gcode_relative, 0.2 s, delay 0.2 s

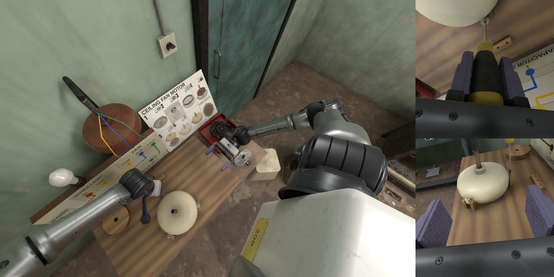R 278 -254 1002, 26 96 -9, 97 -26 0, 92. L 420 -4 1017, -1 0 -100, 85 52 0, 29. Base. Camera 193 -52 1675, 23 -37 -90, -85 -53 0

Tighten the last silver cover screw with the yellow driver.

T2 G91 G1 X0.7 Y0.7 Z3.4 A0.0 B0.0 C16.8 S0.0
